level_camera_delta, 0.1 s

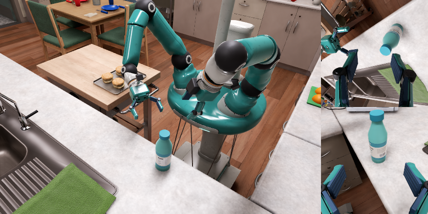R -24 593 708, 42 34 -84, -90 3 -44, 96. L 103 445 574, -29 90 34, 19 40 -90, 59. Camera 731, 2 62 79, 100 -3 0

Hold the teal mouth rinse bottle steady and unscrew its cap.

R509525469504501504500 L460521499473530493497
